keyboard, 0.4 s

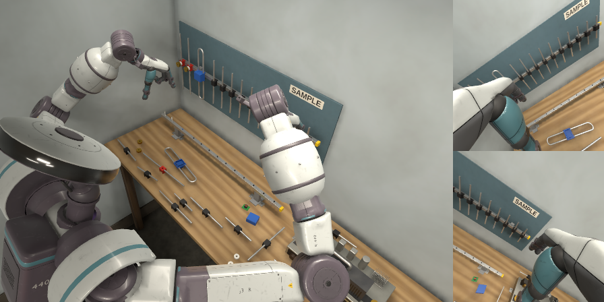R 198 702 784, 0 100 0, 73 0 68, 119, tips 21 -14 152, 30 130 154, 6 130 155. L -249 761 1175, 0 100 0, -74 0 -68, 83, tips 22 14 152, 22 -126 154, 9 -55 94. Base. Camera 1211, 3 68 73, 100 -4 0

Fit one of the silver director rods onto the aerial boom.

L> d33 f23 s41 x10 thumb 0 -7 1 index 0 12 2
